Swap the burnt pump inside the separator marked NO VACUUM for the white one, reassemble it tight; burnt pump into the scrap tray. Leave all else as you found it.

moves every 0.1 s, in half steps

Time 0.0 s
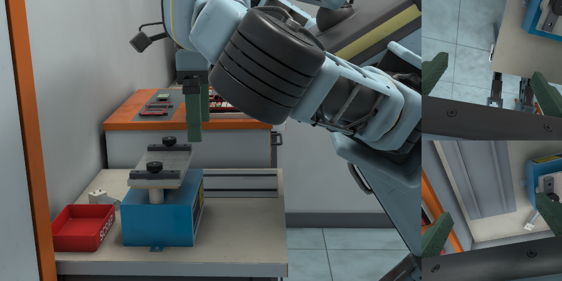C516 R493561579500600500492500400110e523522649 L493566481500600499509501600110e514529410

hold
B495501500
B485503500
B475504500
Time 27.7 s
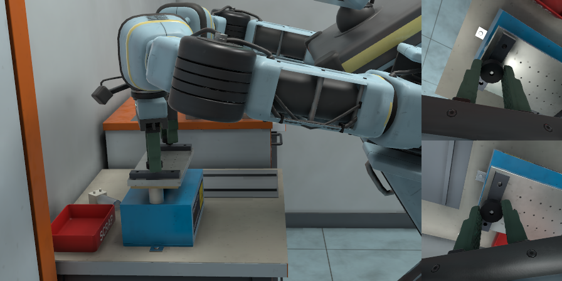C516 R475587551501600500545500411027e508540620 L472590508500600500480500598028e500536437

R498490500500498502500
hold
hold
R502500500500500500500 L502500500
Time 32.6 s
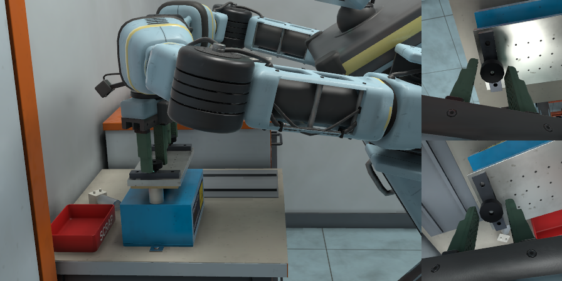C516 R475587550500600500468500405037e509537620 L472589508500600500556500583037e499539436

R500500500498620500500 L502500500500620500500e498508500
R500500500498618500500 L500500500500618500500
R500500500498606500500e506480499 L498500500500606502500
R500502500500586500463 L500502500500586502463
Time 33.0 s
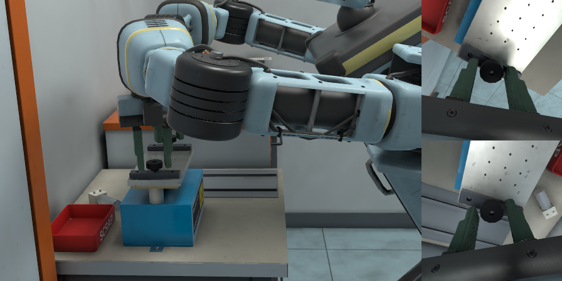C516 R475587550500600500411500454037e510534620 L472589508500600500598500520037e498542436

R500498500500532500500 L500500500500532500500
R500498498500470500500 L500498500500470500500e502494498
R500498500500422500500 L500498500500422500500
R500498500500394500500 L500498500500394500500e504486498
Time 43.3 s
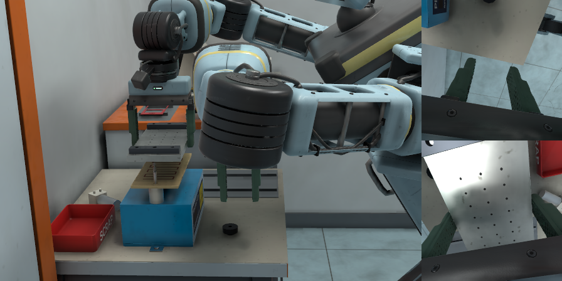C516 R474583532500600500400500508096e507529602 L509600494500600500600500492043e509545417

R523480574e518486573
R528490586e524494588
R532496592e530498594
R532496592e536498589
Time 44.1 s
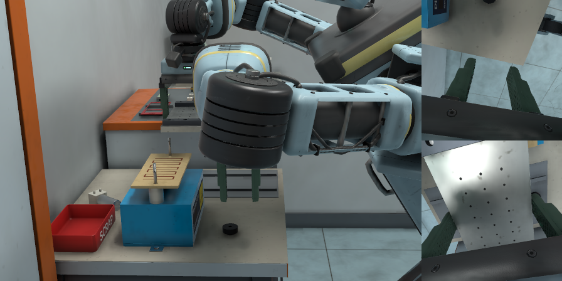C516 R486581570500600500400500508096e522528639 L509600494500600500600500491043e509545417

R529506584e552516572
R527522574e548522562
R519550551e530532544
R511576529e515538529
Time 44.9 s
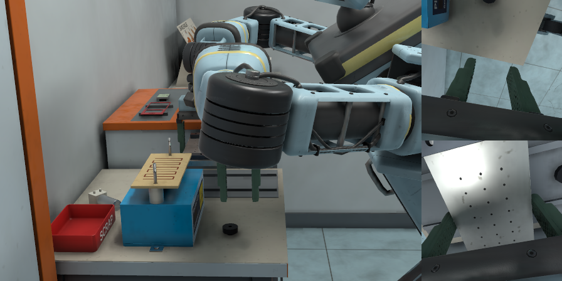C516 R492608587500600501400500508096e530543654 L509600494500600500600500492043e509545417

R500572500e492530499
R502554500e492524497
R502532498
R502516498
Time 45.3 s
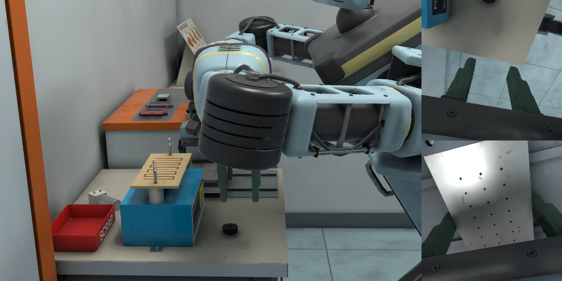C516 R492622587500600500400500509096e528549653 L509600494500600500600500491043e508545417

hold
R500500500500500500514
hold
hold
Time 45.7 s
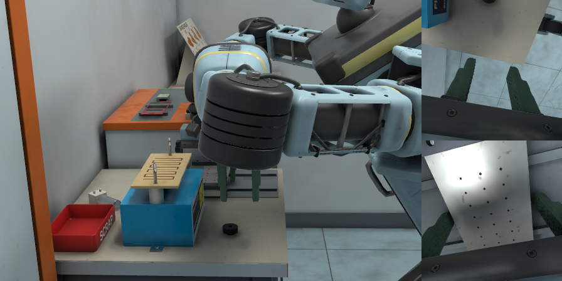C516 R492623587499600500400499509110e528549653 L509600494500600500600500492043e508545417

R500502502
hold
hold
hold
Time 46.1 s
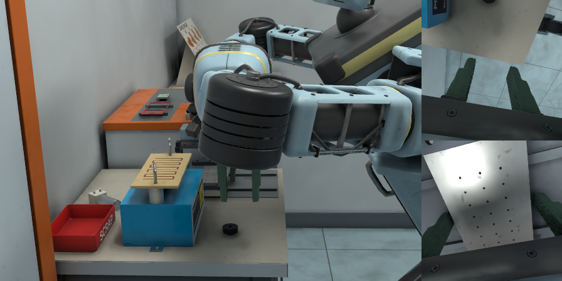C516 R492623587499600500400499509110e528549653 L509600494500600500600500492043e508545417

R500488500
R500470500
R500444500
R500422500
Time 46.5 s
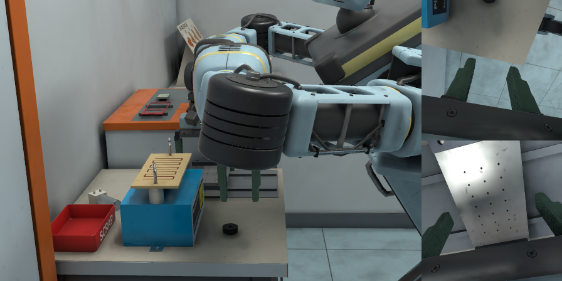C516 R492614587499600500400499509110e529547654 L509600494500600500600500491043e508545417

R500408500e512454501
R500400498e510450495
R497398494e507450491
R493404487
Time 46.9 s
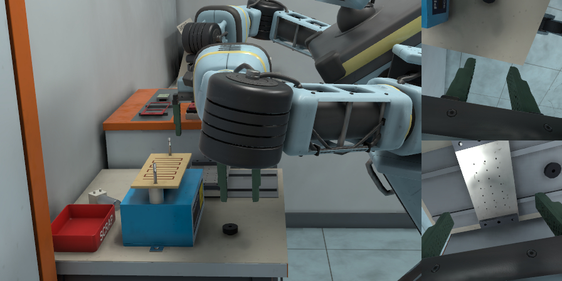C516 R492595587500600500400500508110e531537653 L509600494500600500600500492043e509545417

R485420463
R479444440502500500496
R473472420
R468492406e445480421
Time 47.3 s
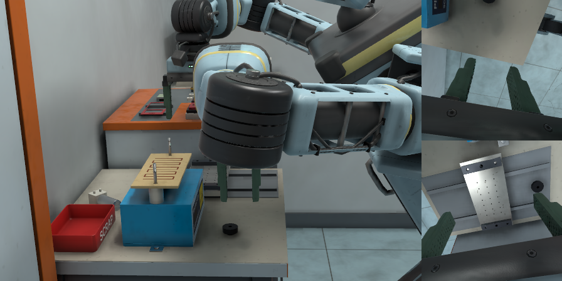C516 R487582572500600500400500508106e524529643 L509600494500600500600500491043e509545417

R467500402e446484412
R467500400e452488410
R467500400
R465502403
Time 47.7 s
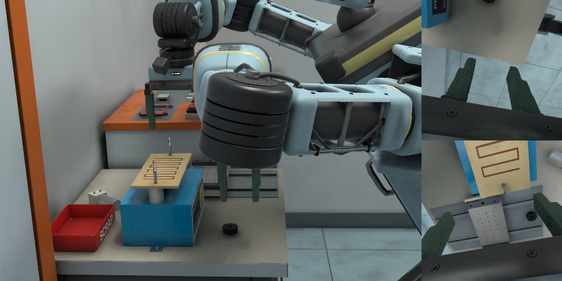C516 R480581550500600500400500508106e513527623 L509600494500600500600500492043e508545417

R465504403
R468510406
R475534426
R482560451
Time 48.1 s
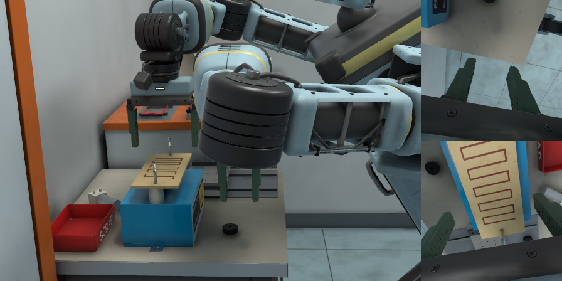C516 R474587532500600500400500508106e507530603 L509600494500600500600500492043e508545417

R490566477e488528475
R497554494
R502534500
R500518500
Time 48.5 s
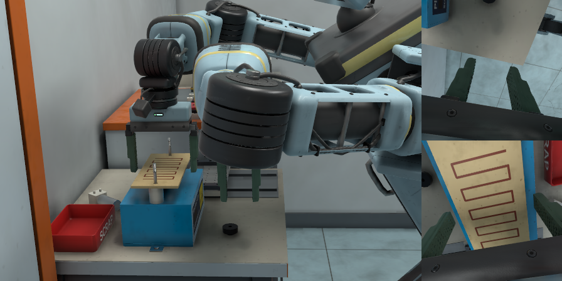C516 R473597530500600500400500508106e505535600 L509600494500600500600500491043e508545417

R498508500
hold
hold
R500500502500500500460
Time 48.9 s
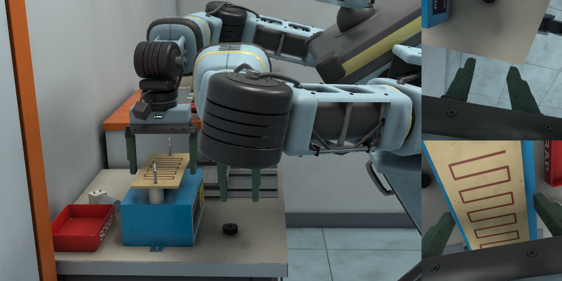C516 R473598530500600500400500508104e505536600 L509600494500600500600500491043e509545417

R500500500500500500460
R500500500500500500460
R500500500500500500460
R500500500500500500490
R500500500500500500490
R500500500500500500490
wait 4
R500486500
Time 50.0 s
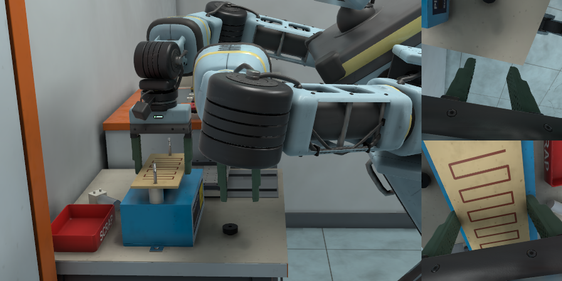C516 R473598530500600500400500508085e505536600 L509600494500600500600500492043e509545417

R500472500
R500450500
R500434502
R506440518
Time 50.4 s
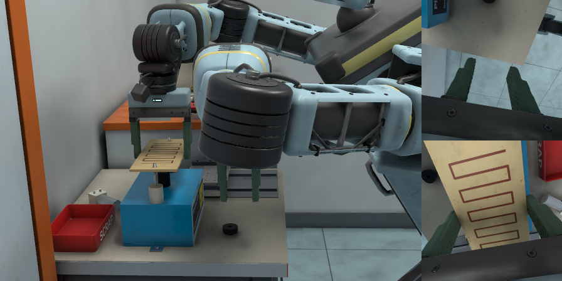C516 R473588530500600500400500508085e506531600 L509600494500600500600500492043e509545417

R513458537
R521476560
R527490580e521488578
R530498588e528492588
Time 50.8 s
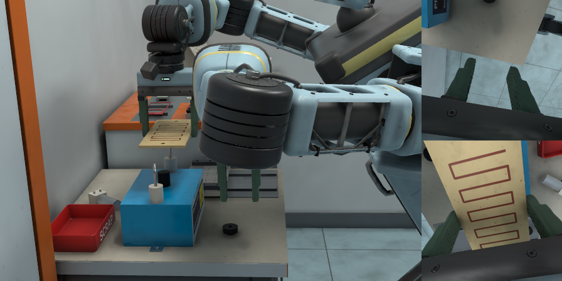C516 R477582542499600500400499508085e510527613 L509600494500600500600500492043e509545417

R530498588e532496586
R530500588
R530500588
R530500588
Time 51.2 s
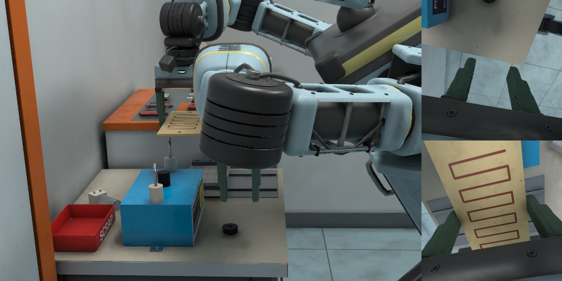C516 R484582562499600500400499508085e517528632 L509600494500600500600500492043e509545417

R530498588
R530500586e552508572
R527508580e552512566
R522534564500500498500e539524551
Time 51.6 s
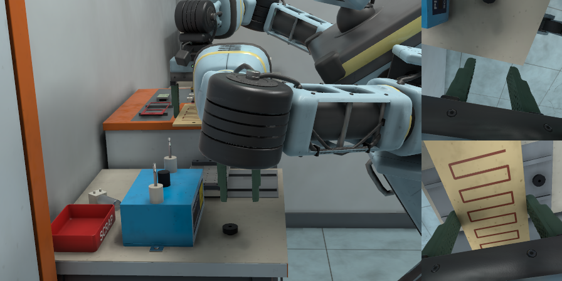C516 R489582579499600500400499508085e528531648 L509600494500600500600500491043e509545417

R516562545e523534536
R508582523e508538521
R505588510 L500500500
R502590502
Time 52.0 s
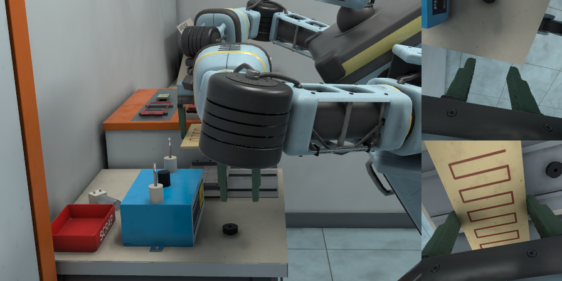C516 R492599587500600500400500508085e531539654 L509600494500600500600500492043e509545417

R500586500
R500572498
R502556498e494522501
R502534500e496512498
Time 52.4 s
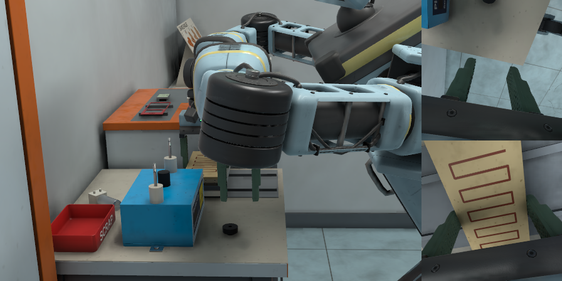C516 R492616587500600500400500509085e529546654 L509600494500600500600500492043e509544417

R500518500e498504498
hold
R500500500500500500521
hold
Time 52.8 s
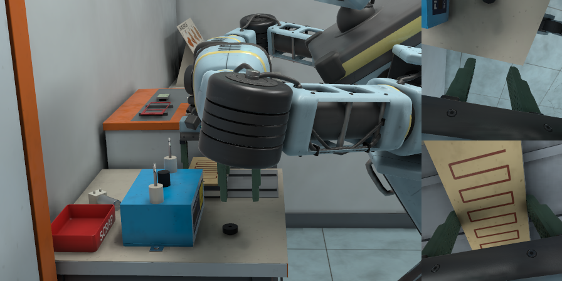C516 R492618587500600500400500509086e529547653 L509600494500600500600500491043e508545417

hold
hold
hold
hold
R500488500 L500486500
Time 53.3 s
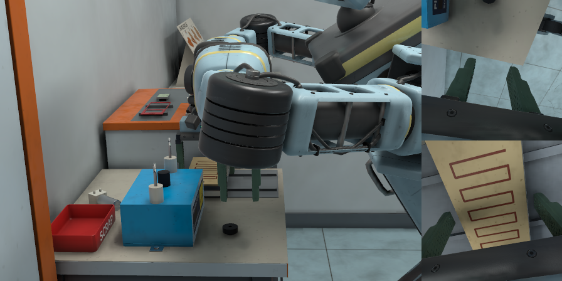C516 R492618587500600500400500508106e529547653 L509600494500600500600500491043e508545417

R500470500 L500468500
R500442500 L492440503
R498420500 L479422508
R498406500 L451436518
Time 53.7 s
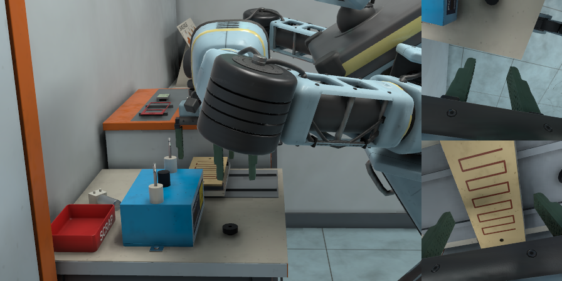C516 R492606587500600500400500508106e530542654 L507588495500600500600500492043e509539418

R498400498e510452495 L424462529e481480538
R491402485e500448482 L407484536e474488542
R483410467500500500460 L399496537
R471442444500500500460 L397508537
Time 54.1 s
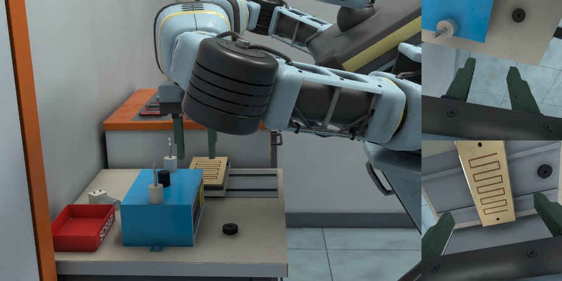C516 R490585584500600500400500508101e530532650 L488583502501600500600499492043e504537428

R461474421500500500460 L403520535
R456494410502500500460e440482417 L426550527
R456500406500500500472e444488413 L455578514
R456508408e450496414 L480582506
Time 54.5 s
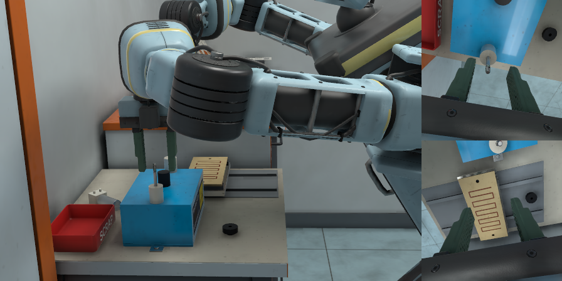C516 R481582565501600500400500508044e518528633 L472593508501600500600499492043e498543436

R460522415 L494568503
R473552440500500502500 L500544500
R485578467 L500524500500500502460
R493578487 L500508502500500502460
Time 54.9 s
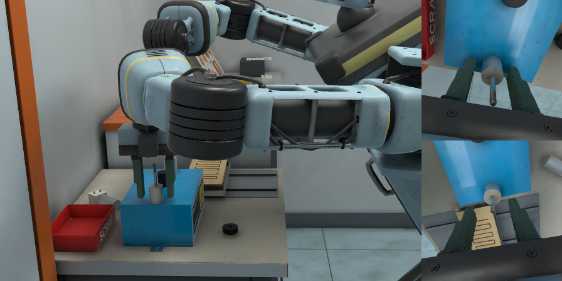C516 R475592551500600500400500508044e510533620 L472603508500600500600500491039e497548436

R498560498 L500502500500500500461
R500538502
R500520500
R500508500 L500500500
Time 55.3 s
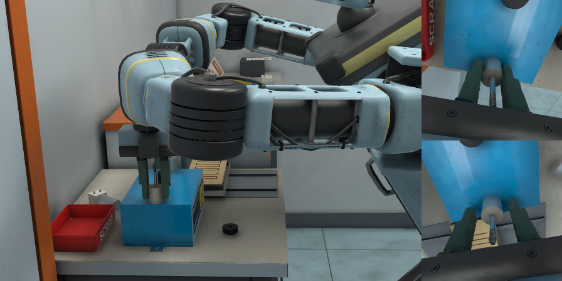C516 R475601551500600500400500508044e509538620 L472603508500600500600500491025e497548436

hold
hold
R500498500500500500460
R500498500500500500460
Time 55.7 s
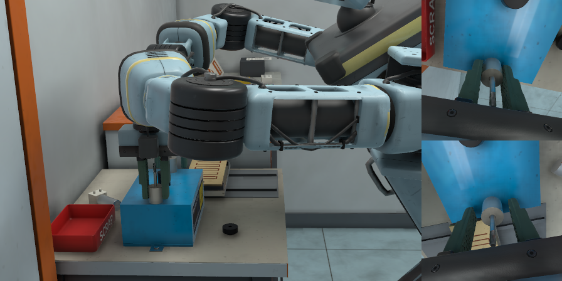C516 R475601551500600500400500508043e509538620 L472603508500600500600500492025e497548436

R500500500500500500460
R500500500500500500472
hold
hold
R500488500 L500486500e500484502
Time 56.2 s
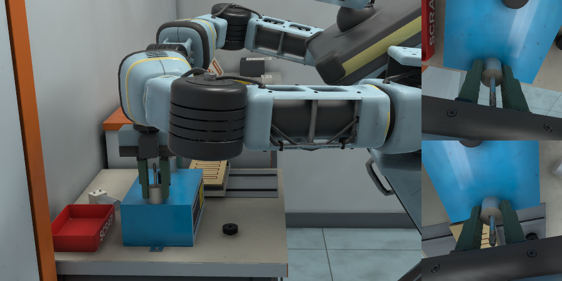C516 R475601551500600500400500508025e509538620 L472603508500600500600500492025e497548436

R500472500e504480496 L500470500
R500444500 L500442500
R500422500 L500420500
R500420500 L502416500
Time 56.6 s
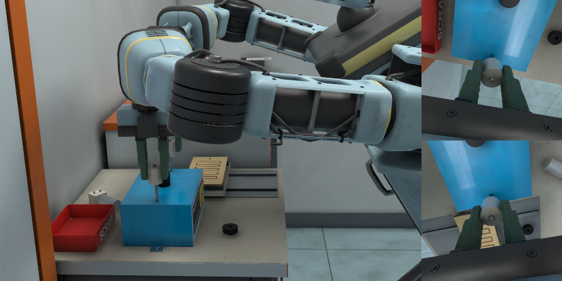C516 R475590551500600500400500508025e510532620 L472592508500600500600500492025e498542436

R504428504 L508426499500498500500
R524448518 L532450493500480500500
R545472536 L559474487500458500500e518476474
R567488550 L585490481500440498500e525476462
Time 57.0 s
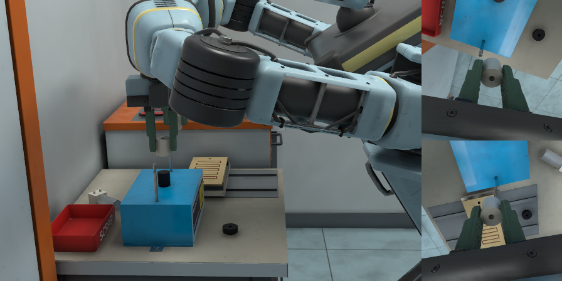C516 R480579555500600500400500508025e514527624 L478581506499600500600501507025e501536434

R580496561 L599498479500432498500
R584498565e551494578 L599510479500428498500
R584500565e555496573 L589524480498432498500
R582502565500502498500e558502571 L563556484500452498500
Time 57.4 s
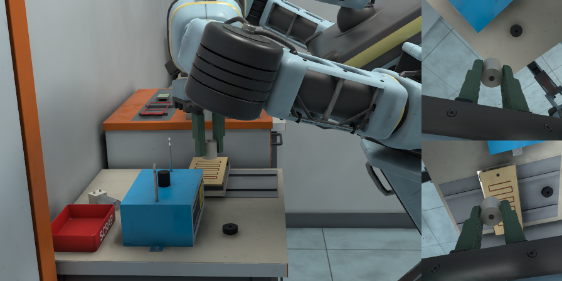C516 R498578569499600500400499508025e525526641 L499582502499600500583501556025e506532426

R582504563 L537588491500476498500
R578510559 L516604497
R569524554 L504604500
R552556540 L500606500e486552503
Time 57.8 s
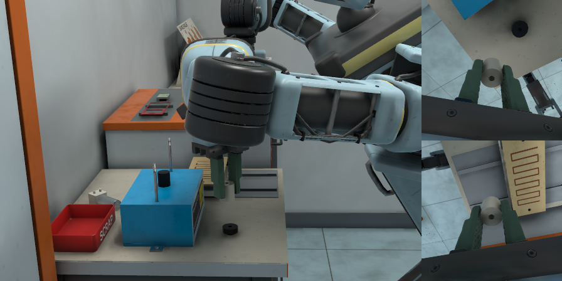C516 R514581582499600500400499509025e538529656 L504603501500600500577500564025e504542425

R530584523 L498600500
R515600511500498498500e497546514 L498584498
R504602502e486546505 L498562498
R502600498e482546502 L500538500
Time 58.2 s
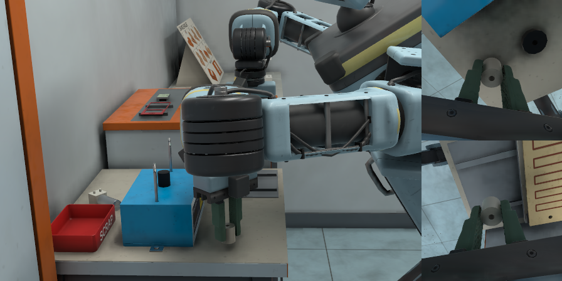C516 R518601585500600500400500508025e538539659 L504622501500600500577500564025e502552426

R502596498e482548500 L500520502
R500578500e486538497
R500558500e490526499 L500502500500498500519
R500536500
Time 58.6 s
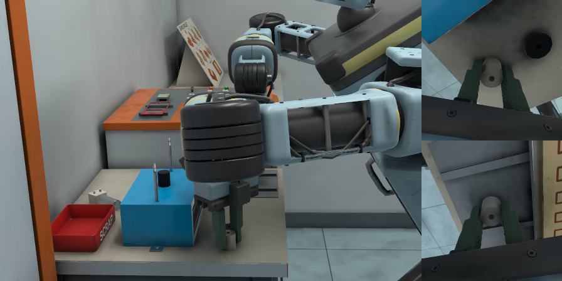C516 R518619585500600500400500508025e535548659 L504624501500600500576500564033e502553426

R500518500 L500502500500500500500
R500506500
R500502500500500500519
hold
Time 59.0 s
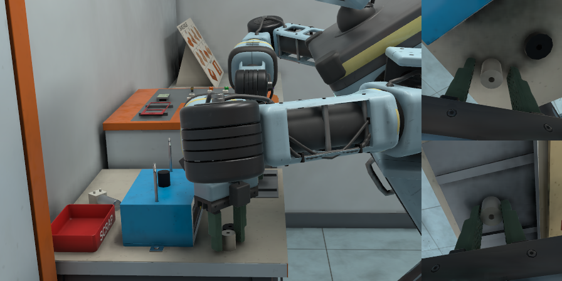C516 R518622585500600500400500508032e534549658 L504624501500600500576500564044e502553426

hold
hold
hold
hold
R500486500 L500486500
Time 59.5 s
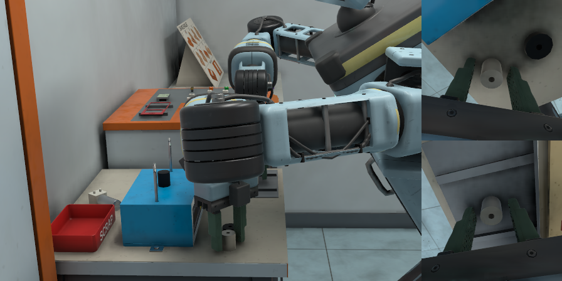C516 R518621585500600500400500508044e534549658 L504624501500600500576500564044e502553426

R500470500 L500470500
R500444500 L500444500
R500420500 L502422500500502500500
R498404500e518448502 L507414493500508500500e515448489
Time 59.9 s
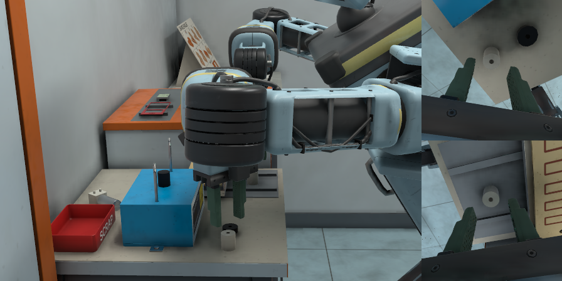C516 R518607585500600500400500508044e536544659 L504610501500600500577500563044e503547425

R498398500e518446498 L513422487500520500516e519452484
R493396493e511448491 L513448485500544500500e515472483
R484404481500502500503e496450480 L513476485500566500500
R467430463e473456462 L514490481500578500500
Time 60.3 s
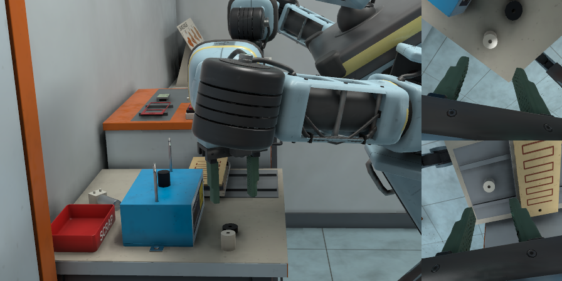C516 R516585582499600500400499509047e539532657 L507601497500600500595500530060e507541421

R451458442 L514494481500576500500
R439482427 L511498483500558500500
R433496420 L507500489500538500500
R431502420e436488413 L504502496500518500500
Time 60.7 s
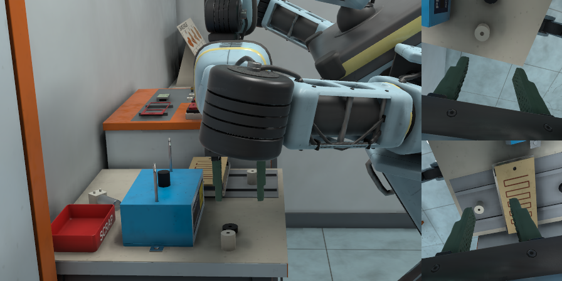C516 R503581566500600500400500509047e525527643 L509600494500600500600500492060e509542418

R431502420e444490415
R431500418e448498412
R431500418500500502500e454500410
R429502418e460502407
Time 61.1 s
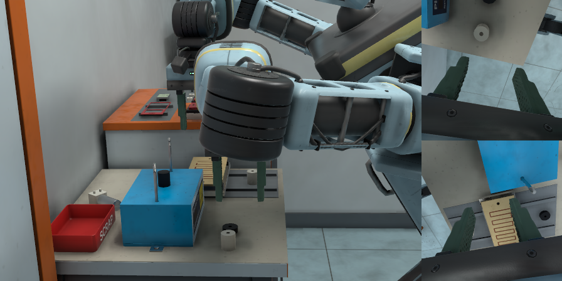C516 R488581548501600500400501509047e514525623 L509600494500600500600500492060e509543418

R431504418
R433512422
R440528429
R458558454
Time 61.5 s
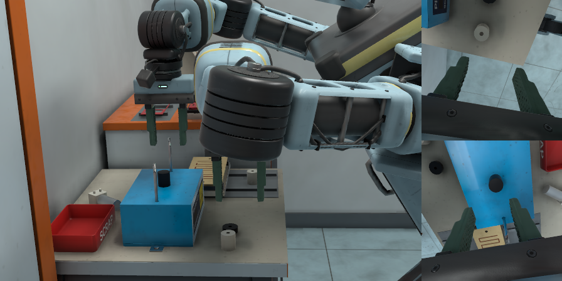C516 R476584533501600500400501509047e507529603 L509600494500600500600500492060e509543418

R478582480
R492580495
R498562500
R500538500
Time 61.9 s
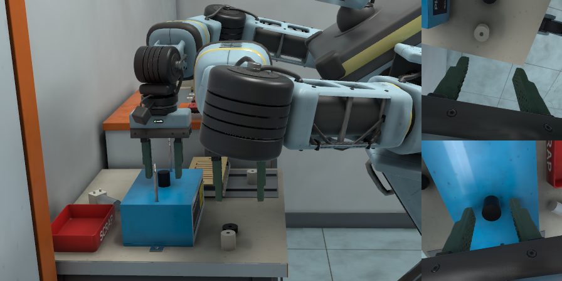C516 R473601530500600500400500509047e504537600 L509600494500600500600500492060e509543418

R500522500500500500460
R500510500500500500460
R500502502500500500460
hold
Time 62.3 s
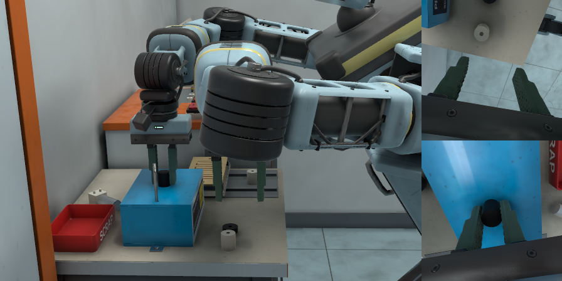C516 R473603530500600500400500509023e504539600 L509600494500600500600500492060e509543418

R500500500
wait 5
R500486500e504484500
R500468500
R500440500
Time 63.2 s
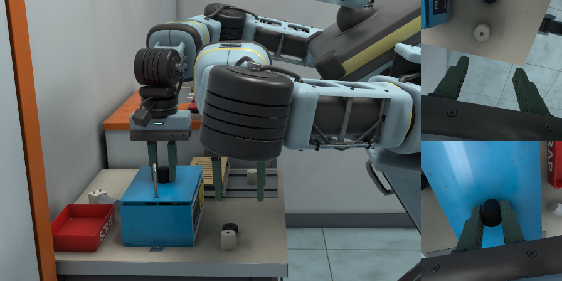C516 R473600530500600500400500509023e505536600 L509600494500600500600500492060e509542418

R500418500 L502500500
R498414502
R503424506
R511448531
